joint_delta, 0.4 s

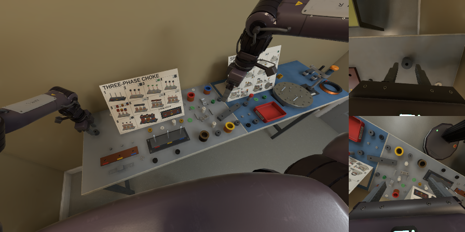R joints 141 56 -142 104 -77 23 89, 465 -352 314, 0 0 -100, -63 78 0, 110. L joints 84 31 -127 48 -55 21 26, 594 355 47, 0 0 -100, 100 -1 0, 44. Torso joints 872. Base. Camera 127 -17 712, 55 -14 -82, -24 -97 0

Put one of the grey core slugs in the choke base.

R501501500501500500500500 L469481500462519506497500
